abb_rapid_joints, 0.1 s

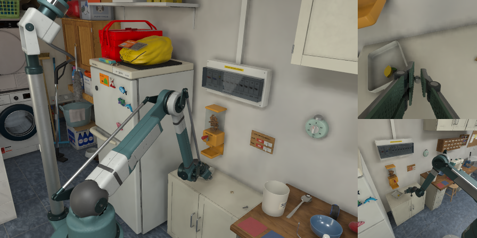R joints -15 66 158 0 43 22, 1055 279 700, 70 19 -69, 0 -96 -27, 15. Torso joints 226. Camera -298 -848 1845, 63 69 -37, 75 -67 3
MoveAbsJ [-15.2,65.9,158.5,0.0,43.3,21.8], vmax, fine, tool0;
g_MoveTo 14.9;
Set_torso [226.3];

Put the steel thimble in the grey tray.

MoveAbsJ [-15.9,66.2,157.0,0.4,43.3,21.3], vmax, fine, tool0;
g_MoveTo 11.3;
